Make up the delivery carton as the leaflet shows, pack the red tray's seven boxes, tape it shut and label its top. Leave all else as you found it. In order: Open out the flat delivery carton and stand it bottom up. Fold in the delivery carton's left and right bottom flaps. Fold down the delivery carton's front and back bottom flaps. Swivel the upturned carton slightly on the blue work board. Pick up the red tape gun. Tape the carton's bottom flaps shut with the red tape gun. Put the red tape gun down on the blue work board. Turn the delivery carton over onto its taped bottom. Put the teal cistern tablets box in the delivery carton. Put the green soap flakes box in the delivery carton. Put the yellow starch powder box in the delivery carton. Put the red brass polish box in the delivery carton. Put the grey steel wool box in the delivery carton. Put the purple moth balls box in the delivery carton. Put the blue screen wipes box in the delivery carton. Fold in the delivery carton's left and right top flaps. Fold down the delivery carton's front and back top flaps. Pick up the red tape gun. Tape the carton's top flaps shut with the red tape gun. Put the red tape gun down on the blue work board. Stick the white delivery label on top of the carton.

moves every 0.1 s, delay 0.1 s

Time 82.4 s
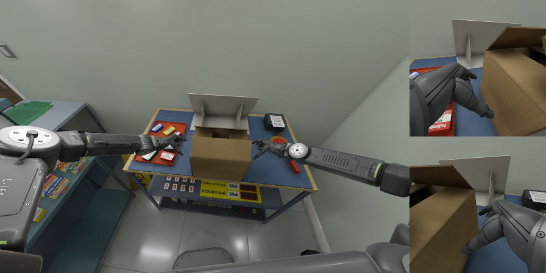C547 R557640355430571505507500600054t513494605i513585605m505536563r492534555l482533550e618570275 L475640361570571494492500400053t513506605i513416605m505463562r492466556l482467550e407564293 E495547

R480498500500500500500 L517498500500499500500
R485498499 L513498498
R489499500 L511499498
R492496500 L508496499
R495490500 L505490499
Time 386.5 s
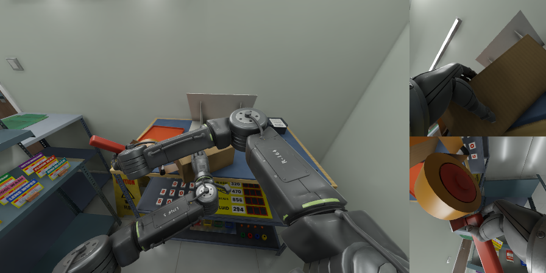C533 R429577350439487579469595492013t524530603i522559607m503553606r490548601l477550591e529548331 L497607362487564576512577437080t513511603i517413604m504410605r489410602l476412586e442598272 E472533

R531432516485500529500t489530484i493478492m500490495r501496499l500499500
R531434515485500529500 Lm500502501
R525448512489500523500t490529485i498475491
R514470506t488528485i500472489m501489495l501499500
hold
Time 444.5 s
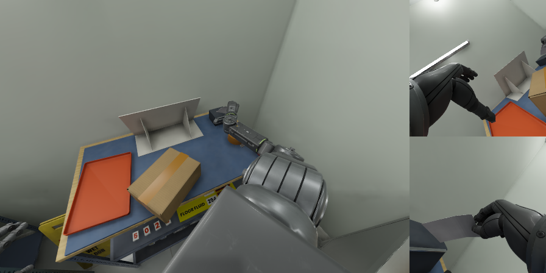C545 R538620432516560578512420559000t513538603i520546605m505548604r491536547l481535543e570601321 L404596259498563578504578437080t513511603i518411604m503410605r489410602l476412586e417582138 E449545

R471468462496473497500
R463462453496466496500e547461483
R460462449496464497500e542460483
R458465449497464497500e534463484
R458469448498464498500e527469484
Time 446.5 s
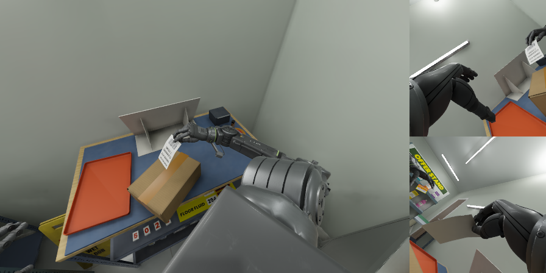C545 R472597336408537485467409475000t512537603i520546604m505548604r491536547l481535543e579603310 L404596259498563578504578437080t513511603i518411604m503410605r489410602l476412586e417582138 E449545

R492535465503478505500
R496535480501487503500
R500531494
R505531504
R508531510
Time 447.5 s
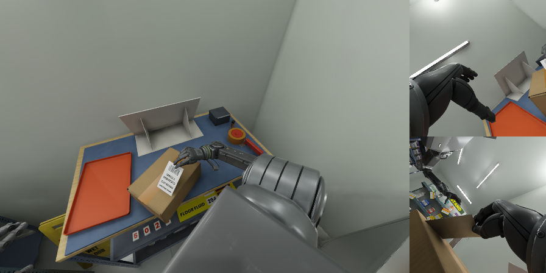C545 R473624330413532463481408466000t512537603i520546604m505548604r491536547l481535543e567611311 L404596259498563578504578437080t513511603i518411604m503410605r489410602l476412586e417582138 E449545

hold
hold
hold
hold
R502507501e499496506
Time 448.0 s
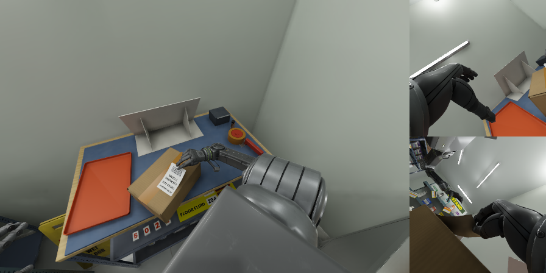C545 R474627331413532463480408466000t512537603i520546604m505548604r491536547l481535543e567611311 L404596259498563578504578437080t513511603i518411604m503410605r489410602l476412586e417582138 E449545

R503513503501500499500t499505498i499496499m500497499e499493510
R502510503505499492500t500502500i500499500m500499500e505485515
R499502500509498484500t500499500i500501500m500501500e513477519
R498496498512497479500t500499500i500502500m500501500
R497494497512497478500t499498500i500502500m500502500
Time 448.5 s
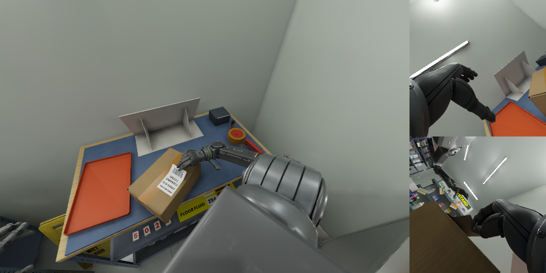C545 R474631332420549465467416457000t513537603i520547605m505549604r491536547l481535543e570604318 L404596259498563578504578437080t513511603i518411604m503410605r489410602l476412586e417582138 E449545

R496494497513497477500t499497500i500503500m500503500
R495494497513497477500t499491500i500506500m500506500r500499501l500499501
R495495497513496477500t498482500i500512500m500512500l501498504
R494496496512496478500t498473500i500516501m500516501r500500504l500499503
R494498496512496478500t498468499i500518501m500518501r500499503l501499504
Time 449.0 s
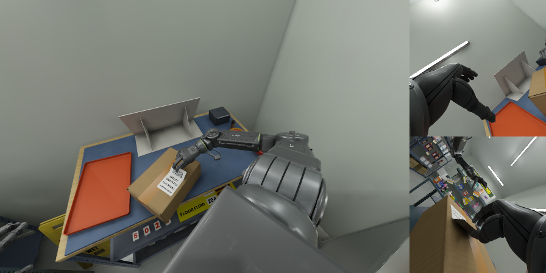C545 R472630331445579474445442440028t513520604i520559605m505561605r492535549l482534545e572587330 L404596259498563578504578437080t513511603i518411604m503410605r489410602l476412586e417582138 E449545

R495498495512497478500t499467496i500518500m500518500r500499506l500499503
R496499496513497478500t499472495i500513500l501499503
R496499495513496477500t499487498m500506500r500500504
R495501495512496477500t500506503r500500502
R495502495512497477500t500512504l500500501
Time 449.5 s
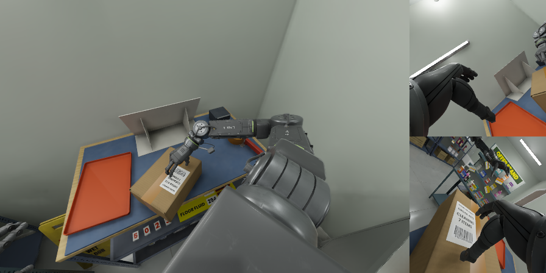C545 R471631329474596488435473429079t512487601i520578606m505578605r492534555l482533549e567579337 L404596259498563578504578437080t513511603i518411604m503410605r489410602l476412586e417582138 E449545

R495503495513497477500t501511503
R496503496512497479500
R498504498509498485500
R501504501
R503503502t500501500
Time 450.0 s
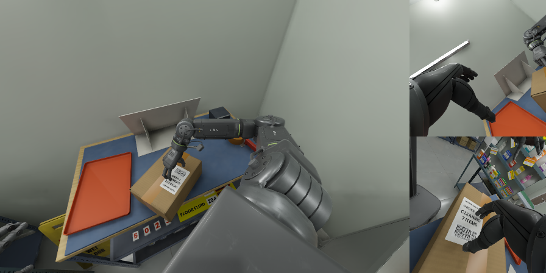C545 R471633329504600505434507425066t513500605i520578606m505578605r492534555l482533550e556584341 L404596259498563578504578437080t513511603i518411604m503410605r489410602l476412586e417582138 E449545

R504501502
R503500502
R503499502
R503499502
R503499502
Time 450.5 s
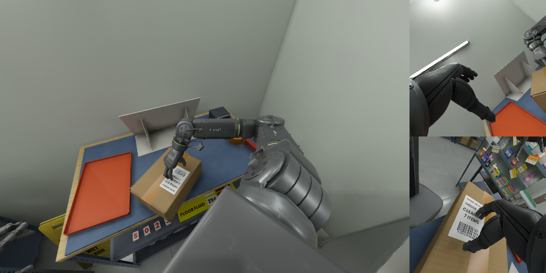C545 R472633330505600505434507425066t513500605i520578606m505578605r492534555l482533550e556583341 L404596259498563578504578437080t513511603i518411604m503410605r489410602l476412586e417582138 E449545

hold
R502499501
hold
hold
R501500499
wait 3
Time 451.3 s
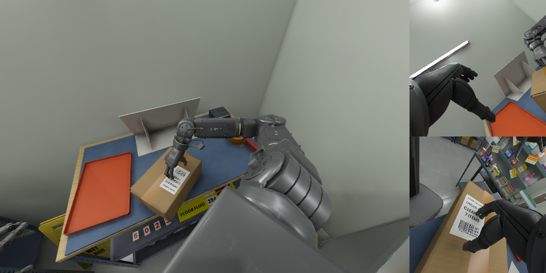C545 R472633331505600505434507425066t513500605i520578606m505578605r492534555l482533550e556583341 L404596259498563578504578437080t513511603i518411604m503410605r489410602l476412586e417582138 E449545

hold
hold
hold
R501500499
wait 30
R501493500
R500487497
R496490485501500500500
R492499474501500499500
R492508475
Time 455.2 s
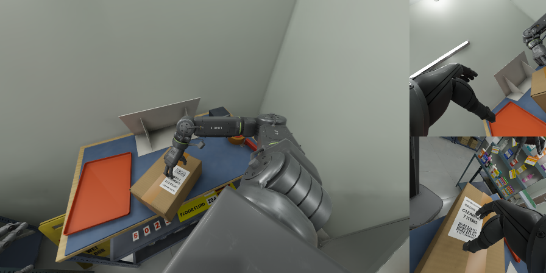C545 R471631328505600506434507425066t513500605i520578606m505578605r492534555l482533550e555583341 L404596259498563578504578437080t513511603i518411604m503410605r489410602l476412586e417582138 E449545

R495513485499500501500
R498511494
R500506499498500502500
R502502500494500505500
R503501502490500509500m500501500
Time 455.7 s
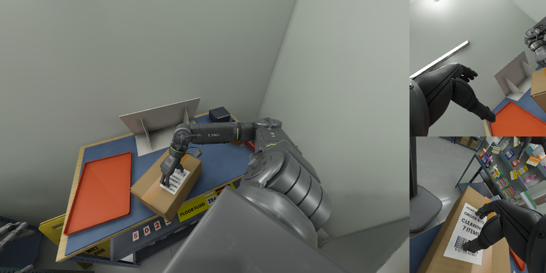C545 R469634323504600504434506425065t513500605i520578606m506578605r492534555l482533550e554586340 L404596259498563578504578437080t513511603i518411604m503410605r489410602l476412586e417582138 E449545

R502500502491500508500
R501498501
R501490500
R502478500
R506461505499500501500
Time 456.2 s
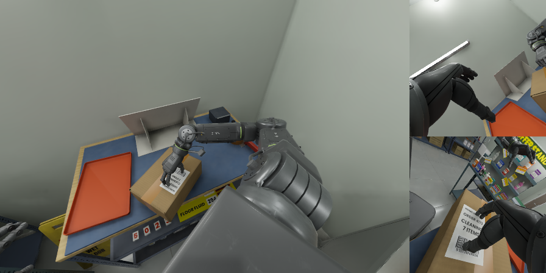C545 R469633323495600494435493425066t513500605i520578606m505579605r492534555l482533550e558584340 L404596259498563578504578437080t513511603i518411604m503410605r489410602l476412586e417582138 E449545

R511450511498500502500
R520447520494500506500
R524452525490500509500
R519467520491500507500
R510483510495500504500
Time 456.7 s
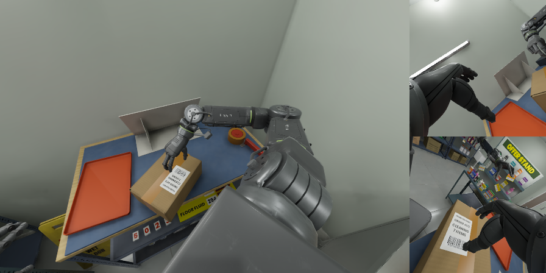C545 R476612330488598487435482426066t513500605i520578606m506579605r492534555l482533550e567569341 L404596259498563578504578437080t513511603i518411604m503410605r489410602l476412586e417582138 E449545

hold
hold
hold
hold
hold
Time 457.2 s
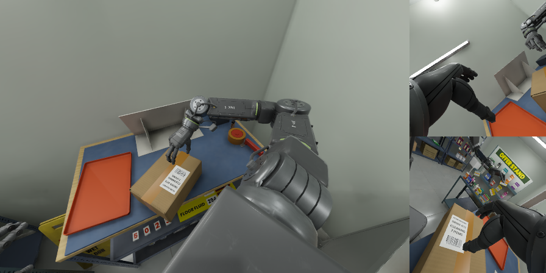C545 R477610332486598484436479426066t513500605i520578606m506579605r492534555l482533550e567568340 L404596259498563578504578437080t513511603i518411604m503410605r489410602l476412586e417582138 E449545

hold
hold
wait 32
R508500510t500495500i500505500m500505500
R515500520t500490499i500510499m500510500
R520499528t500490499i500509499m500510500
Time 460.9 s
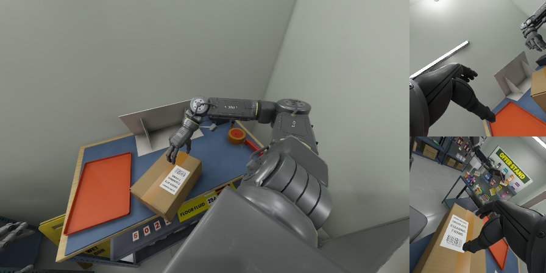C545 R478610334486598484436479426071t513498605i520582606m506581605r492534555l482533550e568566340 L404596259498563578504578437080t513511603i518411604m503410605r489410602l476412586e417582138 E449545

R521499529i500505499
R522500529
R521500529
R521499529
R520499527
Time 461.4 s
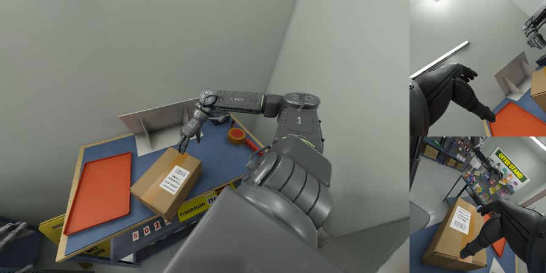C545 R487610347486598484436478426081t513489603i520589604m506589605r492534555l482533550e570561339 L404596259498563578504578437080t513511603i518411604m503410605r489410602l476412586e417582138 E449545

R515499519
hold
hold
hold
hold
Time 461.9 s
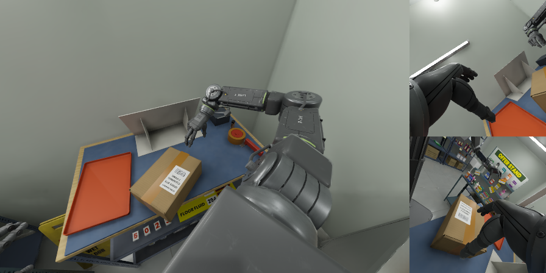C545 R492610354486598484436479426081t513489603i520589604m506589605r492534555l482533550e571561339 L404596259498563578504578437080t513511603i518411604m503410605r489410602l476412586e417582138 E449545

hold
hold
hold
hold
hold
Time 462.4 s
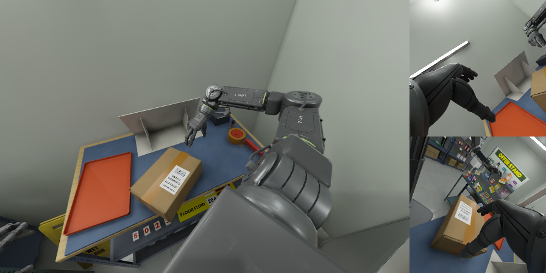C545 R491610354486598484436479426081t513489603i520589604m506589605r492534555l482533550e571561339 L404596259498563578504578437080t513511603i518411604m503410605r489410602l476412586e417582138 E449545

hold
hold
hold
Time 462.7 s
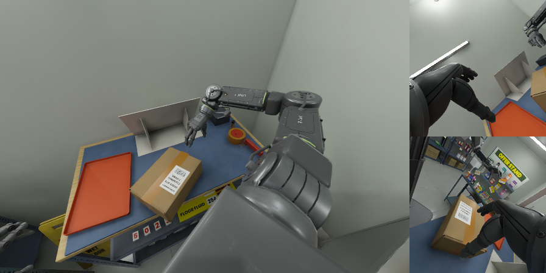C545 R491610354486598484436479426081t513489603i520589604m506589605r492534555l482533550e571561339 L404596259498563578504578437080t513511603i518411604m503410605r489410602l476412586e417582138 E449545

hold
hold
hold
hold
hold
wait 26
done
